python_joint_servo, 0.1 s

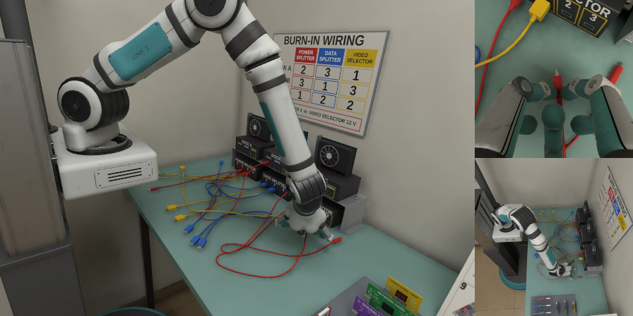R joints 47 47 107 66 38 8, 525 -290 836, 49 29 -82, -27 -84 -46, 21, tips 0 -7 142, 17 4 141, 16 22 108, 12 -17 94, -26 -8 109. Torso joints 713. Base. Camera -43 -704 1305, 56 75 -36, 81 -58 6
arm.servo_j([0.817, 0.827, 1.865, 1.158, 0.655, 0.141])
arm.gripper.move(0.021)
arm.move_thumb(0.000, -0.007, 0.142)
arm.move_index(0.017, 0.004, 0.141)
arm.move_middle(0.016, 0.022, 0.108)
arm.move_ring(0.012, -0.017, 0.094)
arm.move_little(-0.026, -0.008, 0.109)
torso.move(0.713)
base.move(0.000, 0.000, 0.000)

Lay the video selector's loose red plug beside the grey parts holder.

arm.servo_j([0.828, 0.816, 1.877, 1.180, 0.642, 0.150])
arm.gripper.move(0.017)
arm.move_thumb(0.000, 0.002, 0.135)
arm.move_index(0.002, -0.004, 0.134)
arm.move_little(-0.026, -0.009, 0.108)
